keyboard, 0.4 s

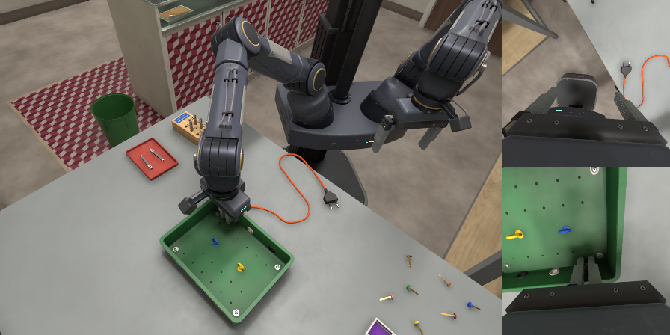R -19 639 372, 5 100 5, -71 0 71, 8. L 378 494 490, 0 100 0, -99 0 -14, 110. Camera 1462, 5 77 63, 100 -6 0

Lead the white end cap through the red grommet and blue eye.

R> a3 s6 q1 x2
